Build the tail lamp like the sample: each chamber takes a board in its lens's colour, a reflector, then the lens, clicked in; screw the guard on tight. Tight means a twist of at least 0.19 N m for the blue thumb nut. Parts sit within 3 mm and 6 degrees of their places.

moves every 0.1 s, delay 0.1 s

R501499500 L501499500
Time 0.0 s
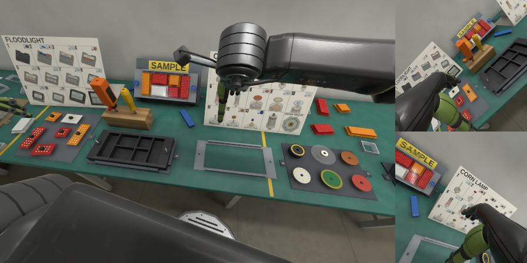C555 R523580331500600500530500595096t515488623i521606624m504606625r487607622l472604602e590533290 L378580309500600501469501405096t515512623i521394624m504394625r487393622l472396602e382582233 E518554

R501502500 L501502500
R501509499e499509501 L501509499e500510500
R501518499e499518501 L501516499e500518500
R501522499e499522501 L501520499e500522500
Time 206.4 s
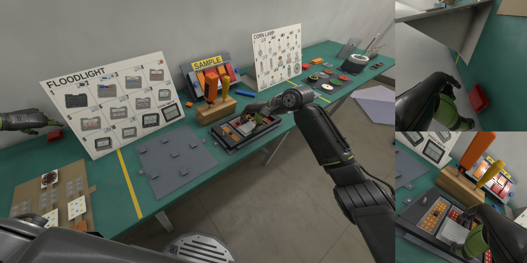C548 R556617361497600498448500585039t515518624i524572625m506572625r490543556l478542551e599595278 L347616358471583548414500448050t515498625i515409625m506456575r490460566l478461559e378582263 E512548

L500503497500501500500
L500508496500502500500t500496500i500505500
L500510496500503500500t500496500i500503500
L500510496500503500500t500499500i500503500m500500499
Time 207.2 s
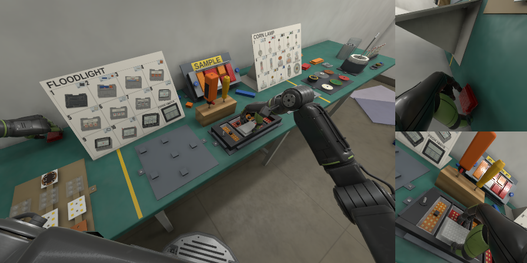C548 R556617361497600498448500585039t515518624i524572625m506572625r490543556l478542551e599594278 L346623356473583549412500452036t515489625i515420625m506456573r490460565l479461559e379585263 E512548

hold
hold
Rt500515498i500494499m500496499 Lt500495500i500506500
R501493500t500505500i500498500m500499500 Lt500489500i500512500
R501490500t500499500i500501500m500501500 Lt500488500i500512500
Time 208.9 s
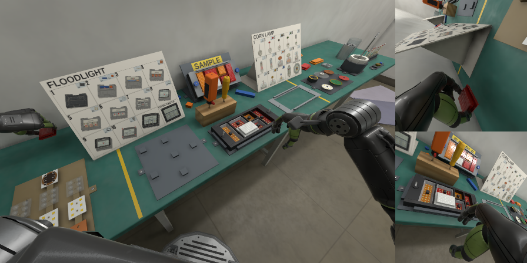C548 R577605334498600501493498600054t515512624i524581625m507581625r490541565l478540557e617595257 L356608348473583549412500452024t515481624i514428626m506456566r490460559l479460553e378587254 E512548

R530496460499519500500 L543498463
R530497460499519499500l501500501 L544499463
R529497461499519499500 L544499464t501482496m500499498r499499499l500499499
R526497466499517500500 L546499469e517515469
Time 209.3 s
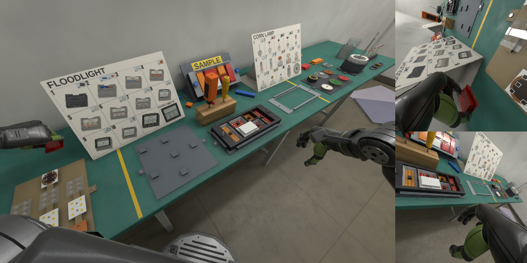C548 R590604317499600502522498598054t515512624i524581625m507581625r490540566l479540559e625592240 L375608332472583549412500452024t515481624i515428625m506456564r490459557l479459552e385598238 E512548

R522497473499513500500l500499501 L550499477
R513499485498508500500 L553499493r500499499
L554498508
L552497519
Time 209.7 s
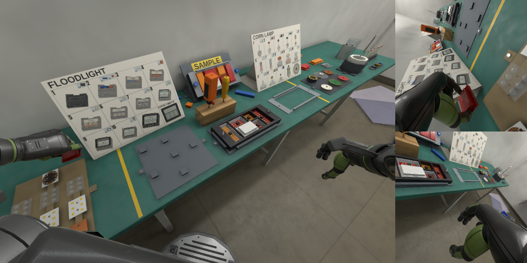C548 R597603307499600501537499593054t515512624i524581625m507581625r490540566l479539560e630586228 L396607325473583549413500452025t515481624i515428625m506455563r490458556l478459551e391604229 E512548

L549497525
L548497527
L550496528
L551495528499501499500
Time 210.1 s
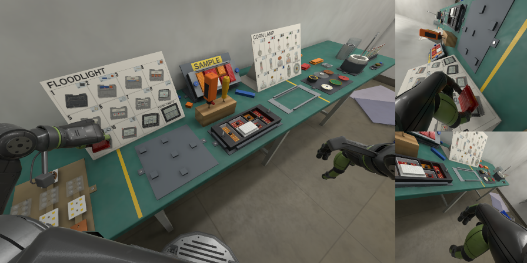C548 R597603307499600501537500593054t515512624i524581625m507581625r490540566l479539560e630586228 L418606335473583549412500452025t515481624i515428625m506455563r490458556l478459551e387602239 E512548

L549495528497501498500
L542496525494500496500
L536496522493500495500e498478548
L533496520493500495500e510493545
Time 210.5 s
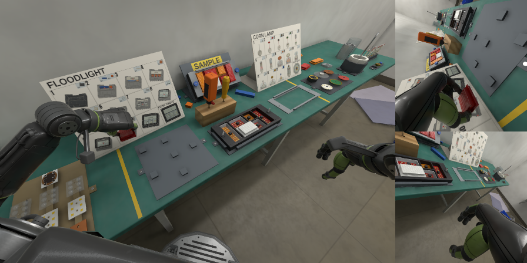C548 R597603307499600501537500593054t515512624i524581625m507581625r490540566l479539560e630586228 L437605346475587543412499452025t515481624i515428625m506455563r490458556l478459551e381590261 E512548

R500499499 L534496520492500495500t500482497r500499499e525514547
L537496522492500495500e535522548
L542496522491501494500e540517547
L546495523490501494500e544511547
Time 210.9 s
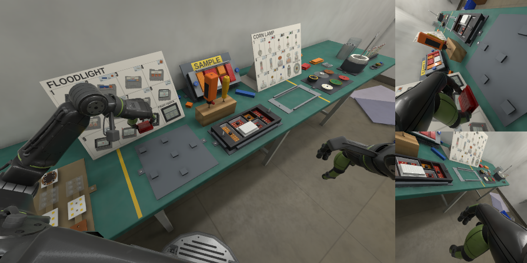C548 R597603307499600501537500593054t515512624i524581625m507581625r490540566l479539560e630586228 L453604354482593532413500451025t514482625i515428625m506455563r490457556l478459551e390593282 E512548

L550495523489500494500
L552496522489500494500
L551496521489500494500
L550496520489500493500
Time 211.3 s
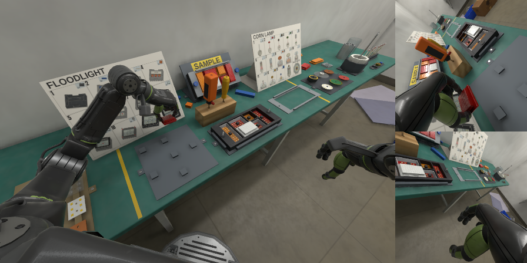C548 R597603307499600501537500593054t515512624i524581625m507581625r490540566l479539560e629586228 L474603364491598515412499452025t514482625i515428625m506455563r490457556l478459551e410596301 E512548

L546496517491500494500
L538497514493500495500
L525498510495499496500
L509499504
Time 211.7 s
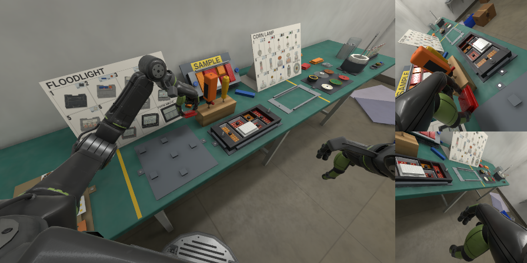C548 R597603307499600501537500593054t515512624i524581625m507581625r490540566l479539560e629586227 L493602371498600501412499452025t514482625i515428625m506455563r490457556l478459551e428593313 E512548

L500499500
hold
hold
hold
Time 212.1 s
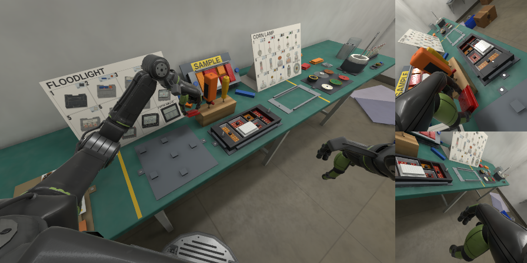C548 R597603307499600501537500593054t515512624i524581625m507581625r490540566l479539560e629586227 L494602371500600500413500451025t514482625i515428625m506455563r490457556l478459551e431593314 E512548

hold
L498500500
L497500500
hold
hold
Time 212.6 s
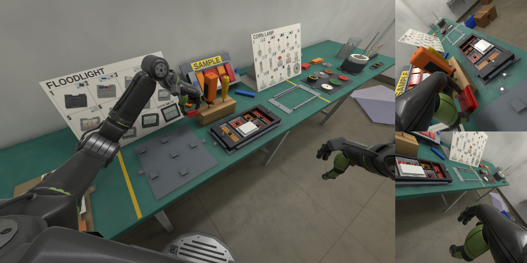C548 R597603307499600501537500593054t515512624i524581625m507581625r490540566l479539560e629586227 L494603372500600500413500451025t514482625i515428625m506455563r490457556l478459551e430593313 E512548

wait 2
B500497502
Lt502481496i503518496 B500493505
B500489509
B500486511
